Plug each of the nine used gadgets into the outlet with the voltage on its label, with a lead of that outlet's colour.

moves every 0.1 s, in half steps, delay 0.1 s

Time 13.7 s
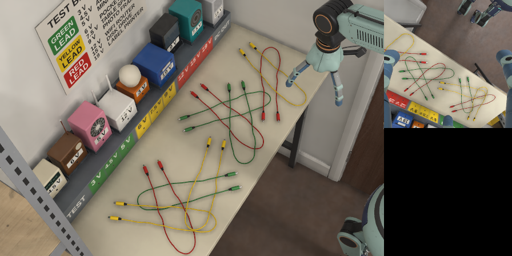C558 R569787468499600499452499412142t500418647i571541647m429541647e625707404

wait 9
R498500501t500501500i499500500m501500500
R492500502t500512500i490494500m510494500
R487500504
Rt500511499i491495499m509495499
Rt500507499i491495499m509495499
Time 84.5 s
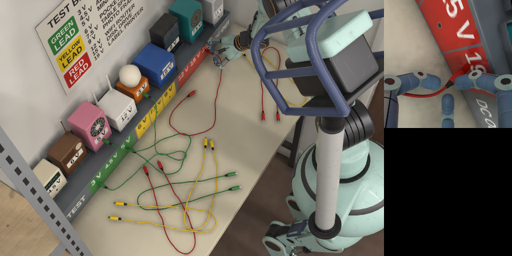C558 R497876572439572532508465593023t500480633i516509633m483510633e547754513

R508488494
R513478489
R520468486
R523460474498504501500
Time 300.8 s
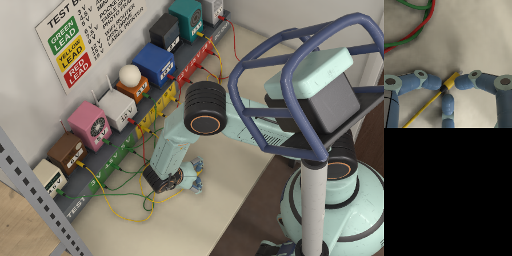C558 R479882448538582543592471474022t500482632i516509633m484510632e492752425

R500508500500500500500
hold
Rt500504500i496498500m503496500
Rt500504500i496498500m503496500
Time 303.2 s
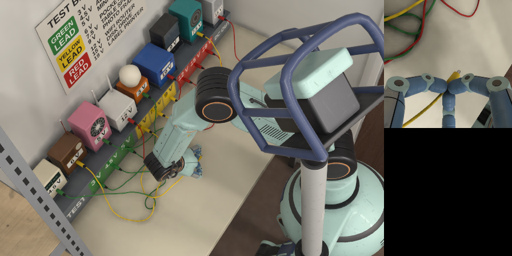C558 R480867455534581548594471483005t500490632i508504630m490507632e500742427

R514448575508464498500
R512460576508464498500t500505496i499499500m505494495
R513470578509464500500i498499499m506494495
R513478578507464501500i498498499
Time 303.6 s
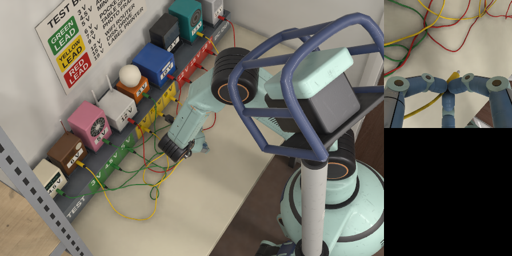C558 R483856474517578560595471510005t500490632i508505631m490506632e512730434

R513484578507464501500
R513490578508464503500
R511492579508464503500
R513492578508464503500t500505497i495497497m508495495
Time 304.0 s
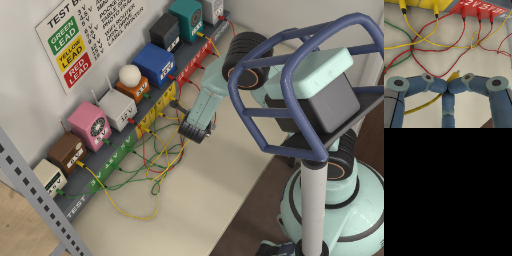C558 R485853489502575566591471530005t500490632i508504631m490506632e517727439

R513492578506464504500
R513494578506464504500
R513494578507464505500
R513494574505466506500
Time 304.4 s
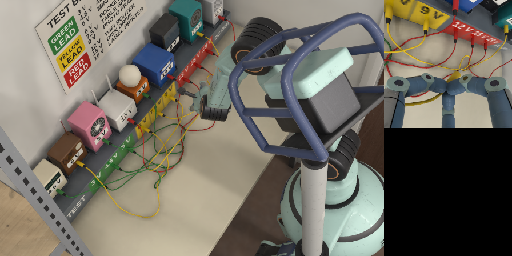C558 R487852507482572567580471552002t500490633i506503630m491506633e524725448

R508496545502478504500t500506496i496499498
hold
Rt500504497i498500499m505496496
R500500500
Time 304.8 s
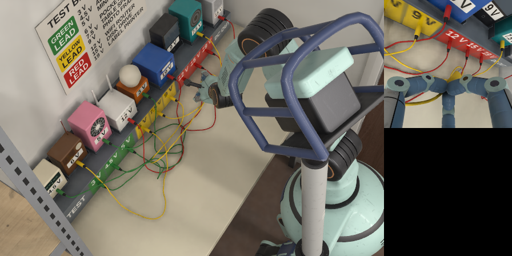C558 R488851514472571565573472562002t500490633i506503630m491506633e528725454

hold
hold
hold
hold
R501498530501488502500
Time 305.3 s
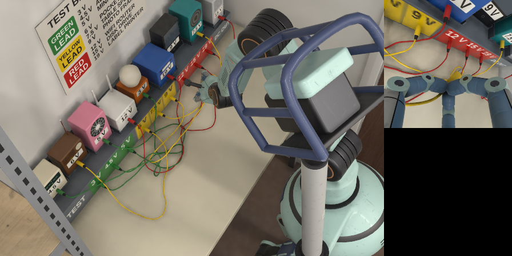C558 R488851514472570565573472562002t500490633i506503630m491506633e528725455

R501498562502478504500
R503500581502470504500
R501500586502464504500t500505497i498499499m507495495
R497500586502462504500t500506497i497498499
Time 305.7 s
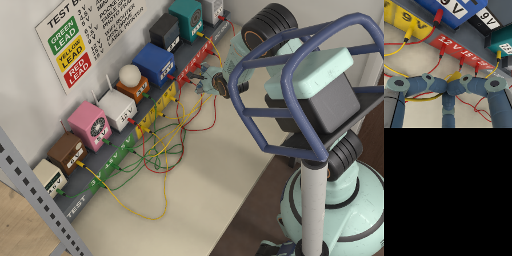C558 R488851528459569560562473574002t500490632i506503630m491506633e534728465

R490504580501462506500t500506496i497498498m508495494
R476510576501460506500
R464516573500460504500t500506496i496498498m508494494
R452520563500464504500
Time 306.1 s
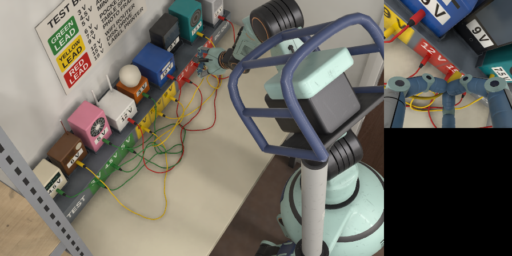C558 R483852545441567546539474588002t500491633i506503630m491506633e537736479

R445522553500470504500
R450520539499482503500
R460516528
R476508514
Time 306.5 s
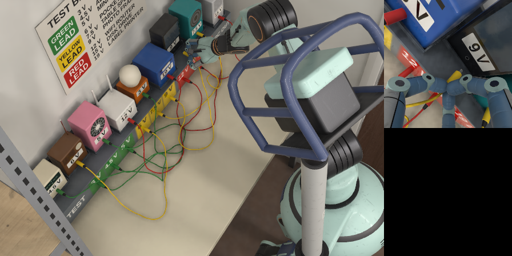C558 R474856555433566534523475594002t500491633i506503630m491506633e535745486

Ri497498498m507495494
Rt500505497i498499499m506495495
hold
hold
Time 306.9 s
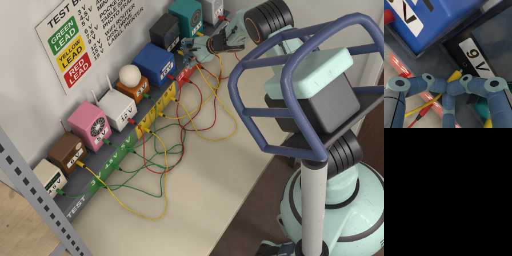C558 R471857556433566534523475594002t500491633i506503630m491506633e534747487

hold
hold
hold
R493498503500498500500
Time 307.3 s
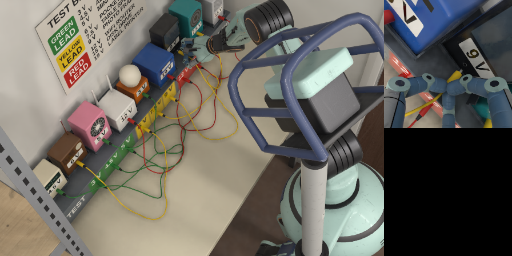C558 R471857556433566534523475594002t500491633i506503630m491506633e534747487

R486496509499498498500
R485500510499498498500
R489504510
R490502507
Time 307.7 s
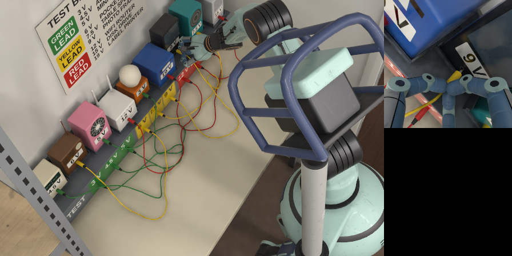C558 R468857558433566533522475594002t500491633i506503630m491506633e533748487

R492496506
R493496503
R496498502t500506496i497498498m507495494
Ri496498498m508494494
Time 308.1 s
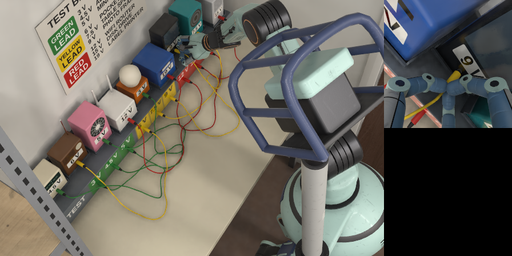C558 R467857559433566533521475594002t500491633i506504630m491506633e533749488

hold
hold
R493500503
R488500508
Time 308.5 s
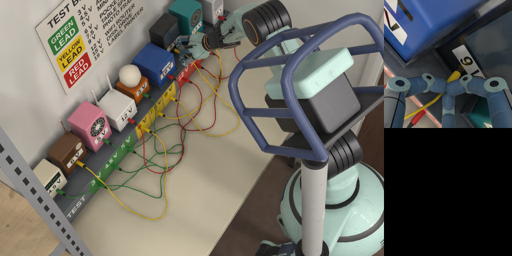C558 R467856559433566533522475594002t500491633i505503630m491506633e532749488

R485500510
R483498510
hold
R493500503
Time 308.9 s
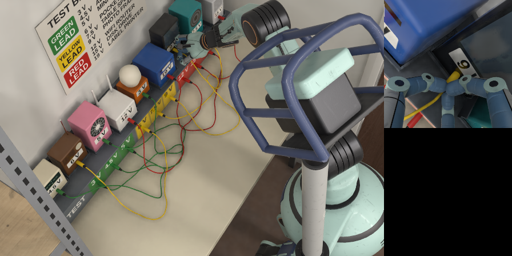C558 R465856560433566533521475595002t500490633i505503630m490505633e532750488

R498500501
R503500496
R505500496
Ri498498498m508495494
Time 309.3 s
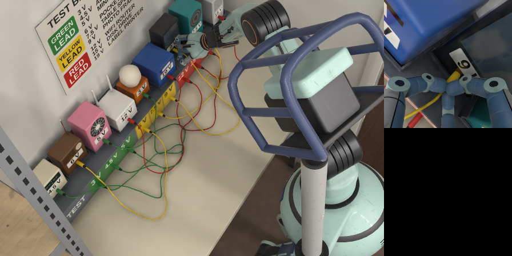C558 R465856560433566533522475594002t500490633i505503630m491506634e532749488

Ri498498499m507495495
R502500499
Rt500505497
Rt500503497i500499499m505496495
R502500499t500498498i505502501m499499497
Rt500492500i510505502m494502499
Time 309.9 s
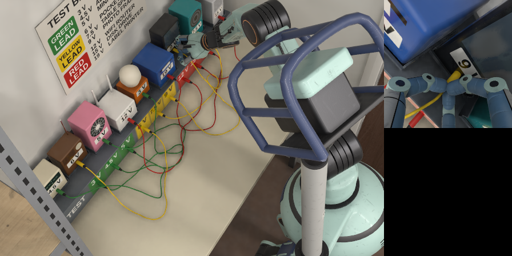C558 R466856559433566533522475594002t500491633i506504630m491506634e532749488

Rt500490501i510506503m492503500
Rt500492501m492504501
Rm496502500
Rt500499499i502501500
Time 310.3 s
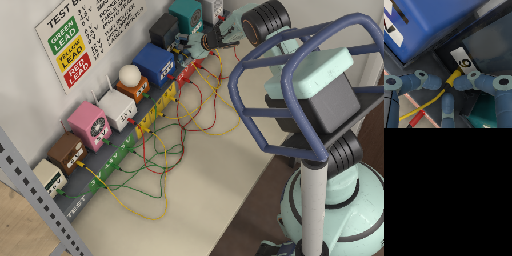C558 R466856559433566533522475594021t500481633i515509633m484509633e532749488

hold
R502500499
R504500498
R507494497
R508488494
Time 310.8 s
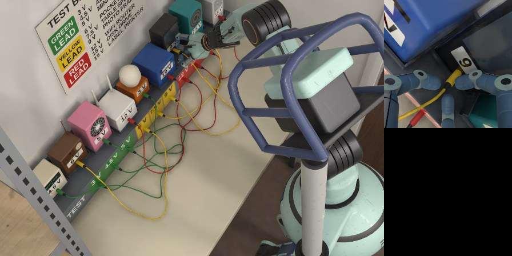C558 R467856559433566533522475594023t500481632i517510633m483509632e532749488

R515478489
R520464486t500499500i501500500m499501500
R531464481t500489500i510505500m491506500
R541474474
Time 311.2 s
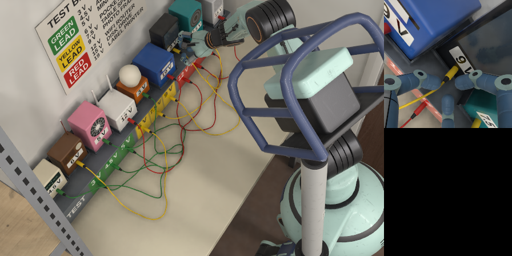C558 R471849556433566533522475594027t500478633i519510633m481511633e536742484

R552480464t500492501
R563478456t500497500
R571474453i501501500
R574470451m499500500
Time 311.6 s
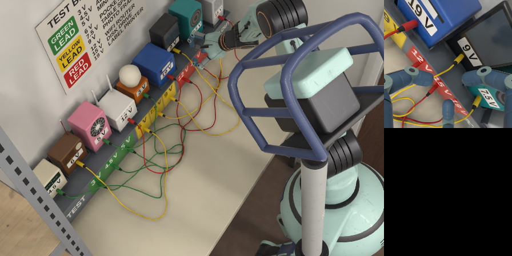C558 R483845548433566533522475594044t500470633i526515633m475515633e541735480

R574470451
R572468450
R567470455
R562472459
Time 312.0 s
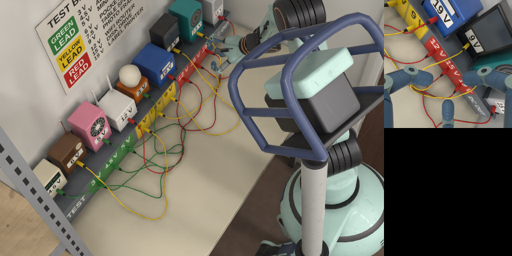C558 R499838537432566533522475594044t500469633i526515633m474515633e549725471

R553476466
R542480471
R526488481
hold
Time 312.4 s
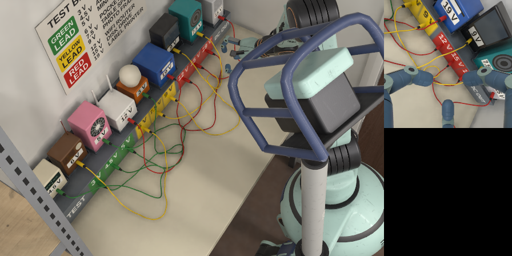C558 R510833530432566533522475594044t500469633i526515633m474515633e556718463

hold
hold
hold
R479502479t500505500i493496500m506496500
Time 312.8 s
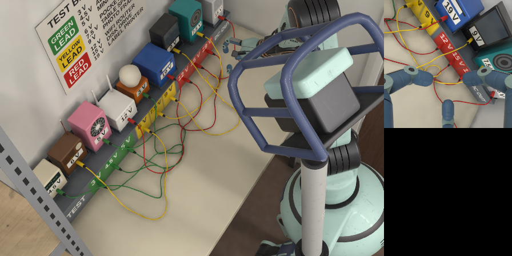C558 R510833530433566533522475594044t500469633i526515633m474515633e556718463

R455504457t500510500i490495500m510494500
R438506439t500506500i495497500m509495500
R429506430t500504500i495497500m505498500
R425506427t500502500m502499500
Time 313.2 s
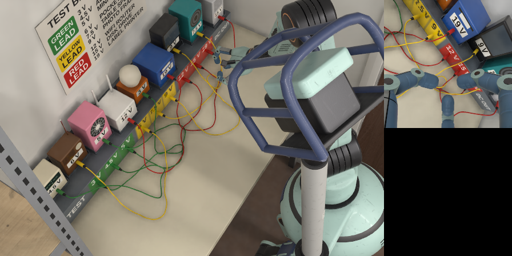C558 R499834520433566533522475594028t500477633i519511633m482510633e553717459

R423508426
R422508424499500498500t500501500i499500499
R424508423t500501499i496498498m503498498
R424508423t500502500i500500499m500499500
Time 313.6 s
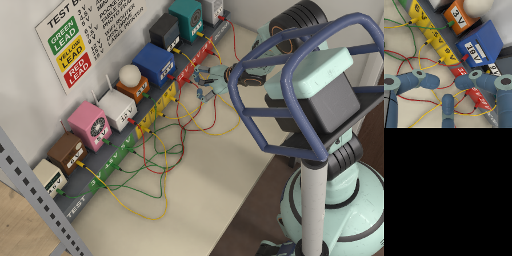C558 R482836503434567533522475594024t500479633i517510633m483510633e546716451

R423508428t500502499i498498499m503498499
R423508426498500501500t500501501i501501501m499501501
R423508426i501501501
R421510431
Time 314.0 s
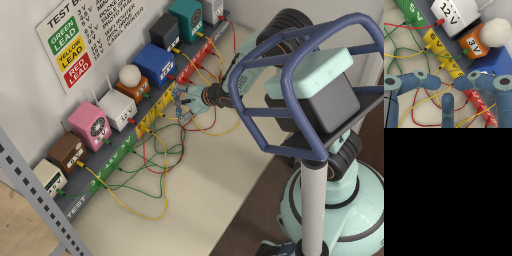C558 R466838487434567533522475594020t500481632i515509632m485509632e538717446

R417518442
R411530467
R411540494
R420546518500500500500
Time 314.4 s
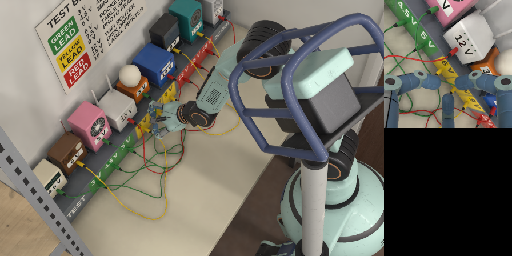C558 R444844477434568533522475594022t500481633i516510633m484510633e523724443

R431546533
R448538536
R461532530
R475528521
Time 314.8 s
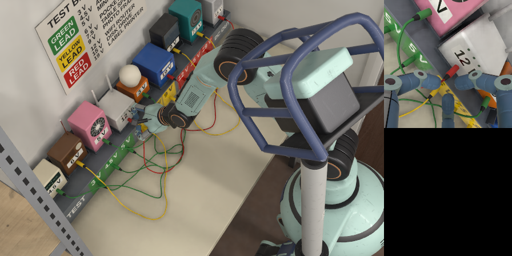C558 R433852483434568533522475594022t500481633i516510633m484510633e514733447

R486526513
R496514506
R499504503
hold
